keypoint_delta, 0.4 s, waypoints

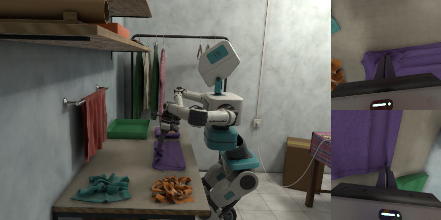R -27 602 1815, -57 82 0, -82 -57 -3, 4. L -23 541 1473, -21 98 0, -4 0 100, 4. Base. Camera 1349, 1 20 98, 100 -3 0

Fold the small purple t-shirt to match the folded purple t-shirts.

R500500500503503501496498500 L540531498481494506481495497 B500500500
